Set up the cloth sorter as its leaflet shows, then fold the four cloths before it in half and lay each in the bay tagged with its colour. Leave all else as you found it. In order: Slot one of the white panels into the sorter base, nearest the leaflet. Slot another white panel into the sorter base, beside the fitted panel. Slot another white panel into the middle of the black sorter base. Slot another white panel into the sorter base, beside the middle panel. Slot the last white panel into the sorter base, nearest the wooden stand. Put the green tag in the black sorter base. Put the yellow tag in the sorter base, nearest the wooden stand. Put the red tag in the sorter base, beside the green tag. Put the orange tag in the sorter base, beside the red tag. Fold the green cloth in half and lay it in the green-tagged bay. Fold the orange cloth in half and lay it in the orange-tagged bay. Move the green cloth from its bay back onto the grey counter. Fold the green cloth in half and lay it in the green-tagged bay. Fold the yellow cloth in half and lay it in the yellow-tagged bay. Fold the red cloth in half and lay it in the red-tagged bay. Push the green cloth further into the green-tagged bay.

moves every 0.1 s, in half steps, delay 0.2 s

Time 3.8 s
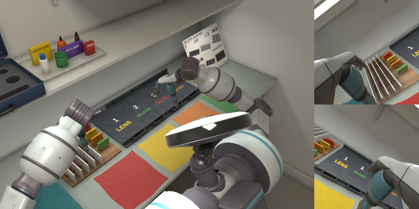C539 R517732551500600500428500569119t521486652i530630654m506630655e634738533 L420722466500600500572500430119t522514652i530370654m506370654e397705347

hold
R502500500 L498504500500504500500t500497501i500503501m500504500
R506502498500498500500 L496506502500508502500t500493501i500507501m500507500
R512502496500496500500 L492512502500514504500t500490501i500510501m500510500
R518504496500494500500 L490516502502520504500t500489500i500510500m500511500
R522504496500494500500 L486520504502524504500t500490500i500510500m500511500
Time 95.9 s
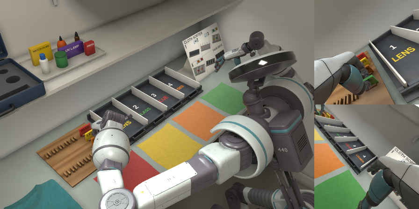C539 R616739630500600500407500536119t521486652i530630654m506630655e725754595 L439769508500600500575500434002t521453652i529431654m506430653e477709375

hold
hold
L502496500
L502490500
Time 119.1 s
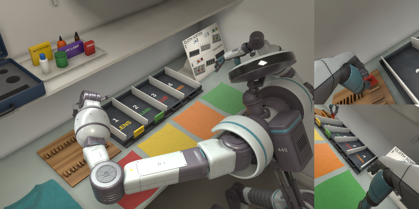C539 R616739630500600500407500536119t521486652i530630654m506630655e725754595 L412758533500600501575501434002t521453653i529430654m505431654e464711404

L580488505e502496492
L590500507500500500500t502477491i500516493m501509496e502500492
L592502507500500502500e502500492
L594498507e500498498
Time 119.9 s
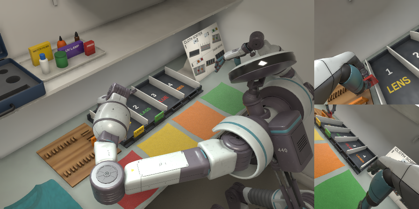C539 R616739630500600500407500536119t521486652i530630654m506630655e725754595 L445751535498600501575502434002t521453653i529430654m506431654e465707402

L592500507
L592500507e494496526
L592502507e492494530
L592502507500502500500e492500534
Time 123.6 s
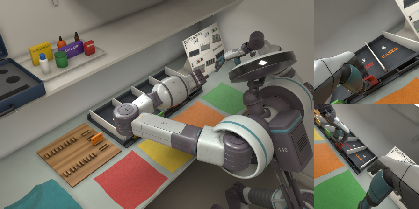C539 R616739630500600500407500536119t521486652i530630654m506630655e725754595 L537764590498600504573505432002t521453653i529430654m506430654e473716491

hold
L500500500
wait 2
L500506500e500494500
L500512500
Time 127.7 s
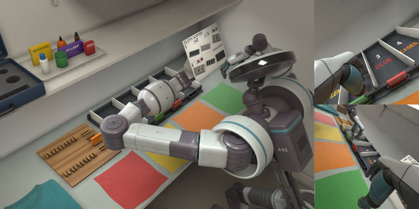C539 R621743623499600501400499506064t522513653i530599655m506595655e724762590 L514758574498600504573504432014t521459653i530425654m506425654e463712464

R514510480498476498500t500501500e516490492 L412500441e489496394
R514510480500476498500t500508499i500491499m500495499e528476490 L412500443e495496396
R516510482500474498500t500501500i500498500m500499500e522480492 L414500443498500500500e501496400
R516512482498474500500t500503500i500498500e510494492 L412500443e505494402
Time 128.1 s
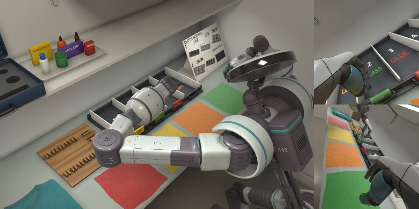C539 R624745619499600500401500487048t522523654i530592655m506591654e725764588 L496758562499600503574503433014t521459653i530425654m506425654e460711441

R514512482498476500500i500503500m500502500e516488492 L412500443e509494406
R514510482500476498500e524474492 L412500443500498500500e509494410
R514510480500476498500m500501500e518480494 L414498441500498498500e515494414
R514512480498474500500e510492496 L412500441e519494420
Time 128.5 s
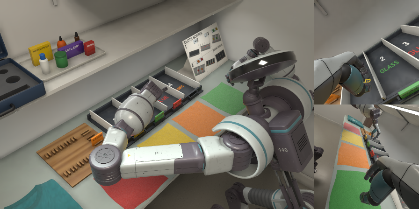C539 R628748615499600500405499469043t521525653i530589654m506589654e729761586 L478758549499600502574502433014t521459653i530425654m506425654e461710420

R514512482498474500500e514486496 L412502443498500500500e518496426
R516510482500476498500e522472494 L412500443e518496432
R516510482500476498500e518478496 L412500443498498500500e520494436
R516510480500474498500e510488498 L412500441e520494442
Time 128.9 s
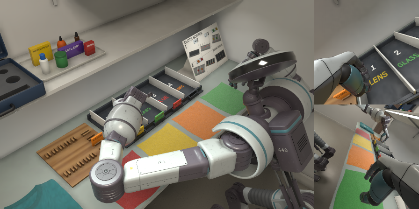C539 R631750611499600500412499452044t522526653i530590654m506590654e733758584 L460758536499600501574501433014t521459653i530425654m506425654e464709403

R514512482498474498500e512482498 L414500443e518496446
R512510482498476500500e520470496 L416502445e518496452
R512510484498480500500e516478496 L430512456
R512508486500482500500e506490498 L448524466500498500500
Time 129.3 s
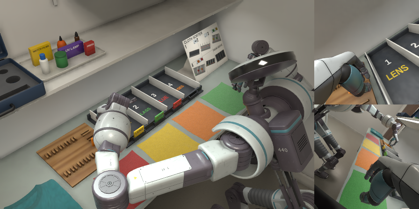C539 R634752607500600501423500436044t522526653i530590654m506590654e736754583 L442758524500600500575500434014t521459653i530425654m506424654e469708390

R508506490500486498500e506488500 L472534482
R506504492500490498500e508482500 L490536496
R504502496e508486500 L500528500
L502520500500500500500
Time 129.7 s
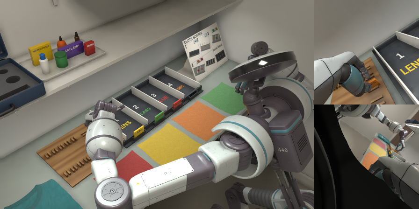C539 R637754604500600500432500427044t522526653i530590654m506590654e739751583 L430763516500600500575500434014t521459653i530425654m506424654e472708385

L500514500
L498512502
L500508500
L500504500
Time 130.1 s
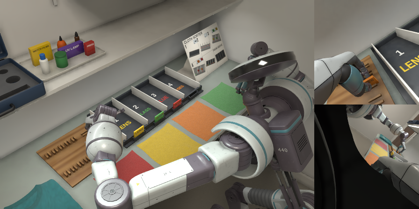C539 R637754603500600500433500425044t522526653i530590654m506590654e740749583 L430768516500600500575500434014t521459653i530425654m506424654e472709385

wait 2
Lt500499500i500501500m500501500
Lt500496500i500504500m500504500
hold
Lt500496500i500504500m500504500
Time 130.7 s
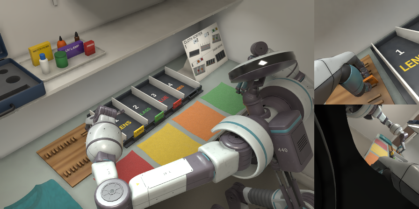C539 R637754603500600500433500425044t522526653i530590654m506590654e740749583 L430769516500600500575500434014t521459653i530425654m506425654e472710385

Lt500496500i500504500m500504500
Lt500501500i500505500m500504500
Lt500496499i500502499m500501500
Lt502486495i500507497m501503498
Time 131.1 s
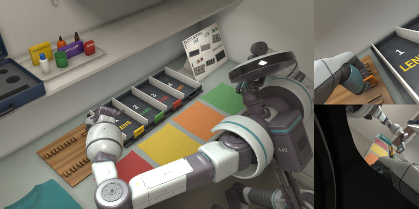C539 R637754603500600500433500425044t522526653i530590654m506590654e740749583 L430769516500600500575500434006t521455653i530429655m505429654e472710385

Lt503475491i500512495m501505497
Lt503475490i499515494m501507496
hold
Li499516493m500508496
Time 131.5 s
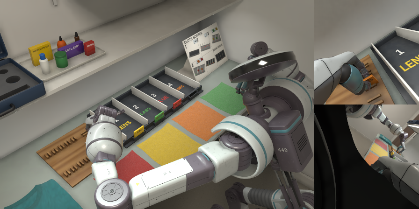C539 R637754603500600500433500425044t522526653i530590654m506590654e740749583 L430769516500600500575500434003t522454653i530431654m506430654e472710385

hold
Lt503477491
hold
L500498500
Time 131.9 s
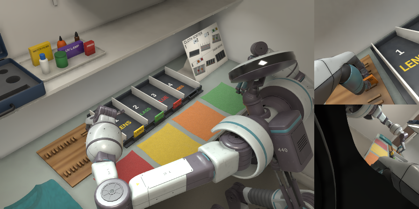C539 R637754603500600500433500425044t522526653i530590654m506590654e740749583 L430769516500600500575500434002t522453652i530431654m506430654e472710385

L500494500
L500490500
L500484500
L500476500
L500456500
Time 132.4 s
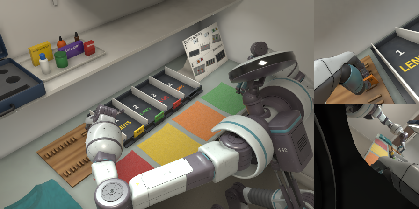C539 R637754603500600500433500425044t522526653i530590654m506590654e740749583 L430768516500600500575500434002t522453652i530431654m506430654e472710385

L504438502
L522434508
L542444518
L566468528e490488522
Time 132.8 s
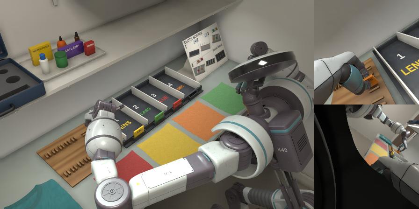C539 R637754603500600500433500425044t522526653i530590654m506590654e739749583 L430759516500600500575500434002t522453652i530431654m506430654e471708385

L582488537500502502500e488492528
L592498539e488498530
L594500541e484502540
L592502541502500500500e484502546
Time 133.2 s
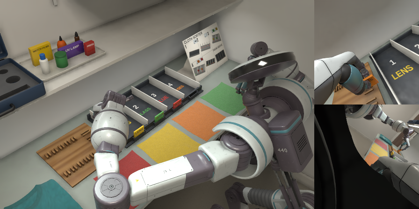C539 R637754603500600500433500425044t522526653i530590654m506590654e739750583 L443751522499600500575501434002t522453652i530431654m506430654e470706389

L592504541e482504548
L592496541e482500554
L594504539500502500500e482504562
L592498541e482502568
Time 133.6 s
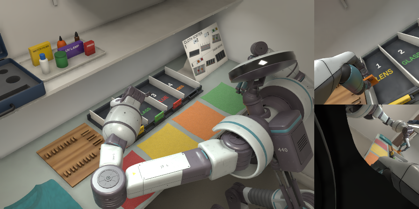C539 R637754603500600500433500425044t522526653i530590654m506590654e740749583 L462751531498600502575503434002t522453652i530431654m506430654e466706398

L592500541e482502574
L592500543500500500500e483502584
L590500545e485500590
R500502500 L588502547500500500500e489502598
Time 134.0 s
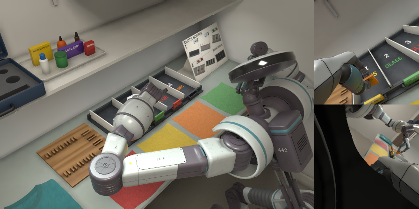C539 R637754603500600500433500425044t522526653i530590654m506590654e740749583 L482751540498600502574503433002t522453652i530431654m506430654e462707412

L586500553e495502610
L584500559500502502500e499502616
L580500563e505500618
L576502566e511500618
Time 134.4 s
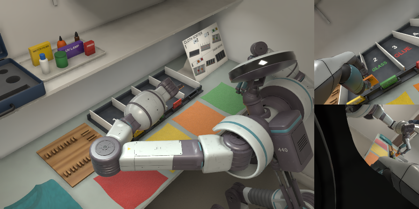C539 R637754603500600500433500425044t522526653i530590654m506590654e740749583 L500751550498600503574504433002t522453652i530431654m506430654e460707433

L572500570e517500616
L570502572e521500612
L568500572502500500500e529500610
L568500574e533500606
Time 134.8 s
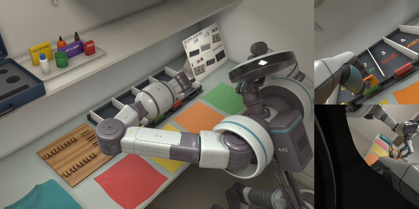C539 R637754603500600500433501425044t522526653i530590654m506590654e740749583 L516752565497600503574504433002t522453652i530431654m506430654e461707458

L568500574e539500604
L568502574e543500600
L568502574e547500596
L568500574e551500592
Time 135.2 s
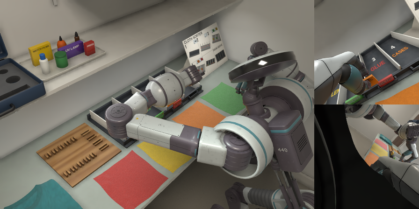C539 R637754603500600500433501425044t522526653i530590654m506590654e740749583 L530752581497600503574504433002t522453652i530431654m506430654e468707482

L568500572e555500588
L568502572e555500582
L568502574e558498578
L568502574e564498576
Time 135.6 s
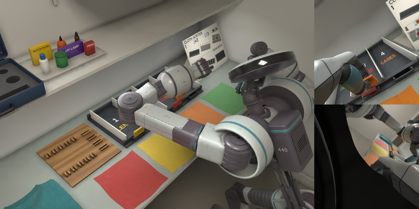C539 R637754603500600500433501425044t522526653i530590654m506590654e740749583 L544752597497600503574504433002t522453652i530431654m506430654e479707502

L566504570e564500570
L554518558e556508556
L540534546e540518538
L524536532502500498500e528520524
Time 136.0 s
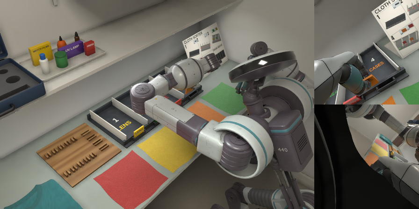C539 R637754603500600500433501425044t522526653i530590654m506590654e740749583 L558753613497600503574504433002t522453652i530431654m506430654e492706519

L512532518
L504516508
hold
hold
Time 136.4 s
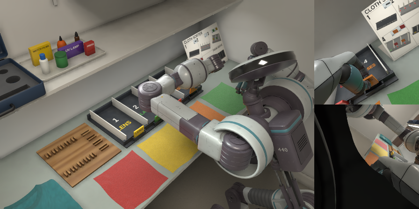C539 R637754604500600500433500425044t522526653i530590654m506590654e740749583 L564760621497600503574504433002t522453652i530431654m506430654e498710525

hold
L500508498
L500514496502498502500
L500514498
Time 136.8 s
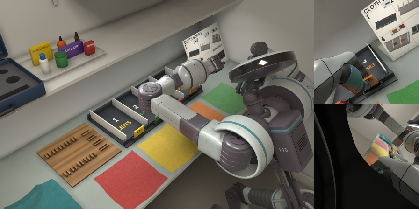C539 R637754603500600500433500425044t522526653i530590654m506590654e740749583 L564760621497600504574504433002t522453652i530431654m506430654e498711525

L500510502
L498510502
L498510500
L498510500
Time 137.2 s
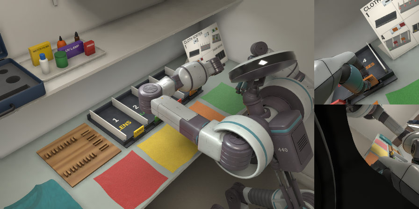C539 R637754603500600500433500425044t522526653i530590654m506590654e740749583 L564763621496600504575506434002t522453652i530431654m506430654e499712525

L500510502
hold
L500502500
hold
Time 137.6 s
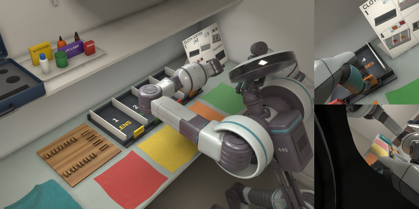C539 R637754603500600500433500425044t522526653i530590654m506590654e740749583 L564765621496600504575505434002t522453652i530431654m506430654e499713525

hold
L500506500
L500512500
L500514500
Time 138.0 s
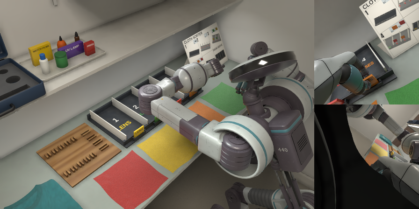C539 R637754603500600500433500425044t522526653i530590654m506590654e740749583 L564765621496600504575506434002t522453652i530431654m506430654e499714525

L500514500e502500502
L500514500
L500512500
hold
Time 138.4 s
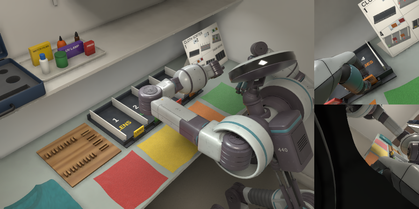C539 R637754603500600500433500425044t522526653i530590654m506590654e740749583 L564768621496600504575506434002t522453652i530431654m506430654e499715525

hold
L500512502
L500518502
L500518500
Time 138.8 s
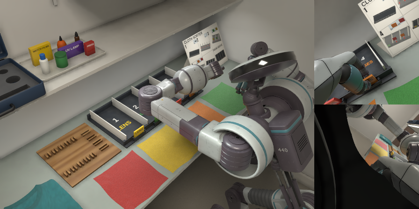C539 R637754603500600500433500425044t522526653i530590654m506590654e740749583 L564769621496600505575506434002t522453652i530431654m506430654e499715525

hold
hold
L500512500496500500500t501488496i500508497m500504498
L500508502t500499500i500500501m500500501
L500506502t500501500i500499500m500499500
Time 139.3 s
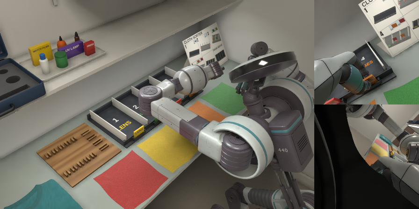C539 R637754603500600500433500425044t522526653i530590654m506590654e740749583 L564769621496600506575507434002t522453652i530431654m506430654e499715525

hold
Lt500500499i500498499m500499499
Li500497500m500498500
L500506500t500501499i500495500m500496500
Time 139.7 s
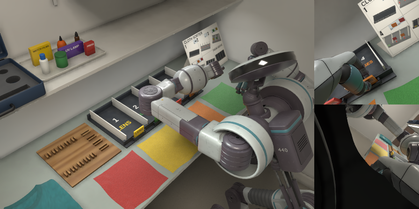C539 R637754603500600500433500425044t522526653i530590654m506590654e740749583 L564769621496600504575506434006t521456653i530431654m506429654e499715525

Li500495501
Li500495501m500496500
L500498500m500497501
L498490500i500495502
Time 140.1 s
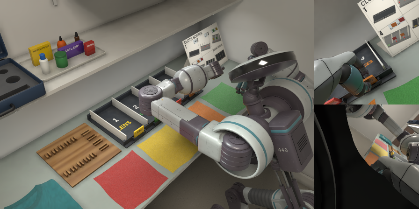C539 R637754603500600500433500425044t522526653i530590654m506590654e740749583 L564769621496600504575506434009t521457652i530429653m506426653e499715525

L500480500i500498501m500501500
L500472500t500501501m500501500
L500468500i500501500e500476502
L500468500t500501501
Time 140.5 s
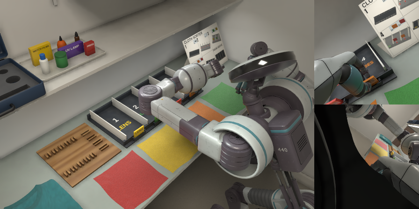C539 R637754603500600500433500425044t522526653i530590654m506590654e740749583 L564766621496600504575505434012t521457652i530424655m506425654e499714525

L500480500t500501501m500500501
hold
hold
hold
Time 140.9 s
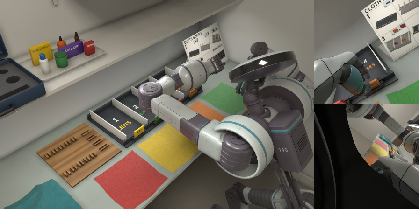C539 R637754603500600500433500425044t522526653i530590654m506590654e740749583 L564761621496600504575505434014t521459653i530425655m506425655e499711525

hold
Re508484500
Re518466498
Re520458498
Re518460498
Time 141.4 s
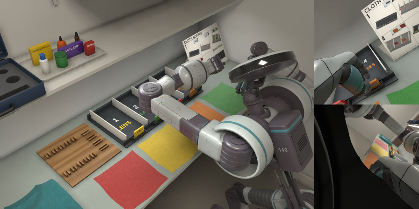C539 R637754603500600500433500425044t522526653i530590654m506590654e740748583 L564761621496600504575505434014t521459654i530425655m506425655e499711525

Re520460496
Re514464498
Re514464498
Re512464498
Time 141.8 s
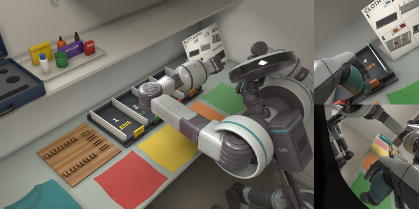C539 R637754603500600500433500425044t522526653i530590654m506590654e744739582 L564761621496600504575505434014t521459654i530425655m506425655e499711525

Re510468498
Re510468498
Re510466498
R498500500e508468500
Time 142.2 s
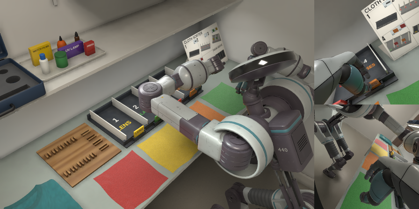C539 R637754603500600500433500425044t522526653i530590654m506590654e747732582 L564761621496600504575505434014t521459654i530425655m506425655e499711525

Re506472500
Re508470498
R500500500500498500500e506470500
Re506470500
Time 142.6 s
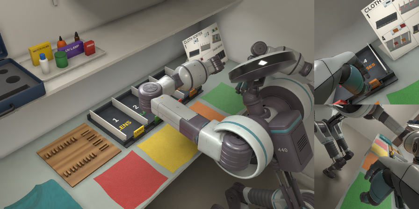C539 R637754603500600500433500426044t522526653i530590654m506590654e749725582 L564761621496600504575505434014t521459654i530425655m506425655e499711525

Re504474500
Re506472498
hold
hold
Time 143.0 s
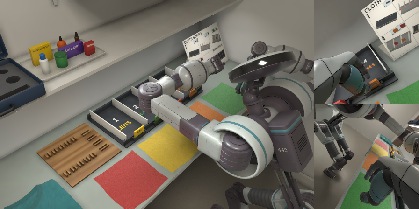C539 R637754603500600500434500425044t522526653i530590654m506590654e750719582 L564761621496600504575505434014t521459654i530425655m506425655e499711526

R500500500
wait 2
R500502500 L506498502500506500500t500503500i500497500m500497500
R500506500 L510498504500512500500t500506500i500494500m500494500
R500508500e502496498 L516496504498518500500t500509500i500491500m500491500
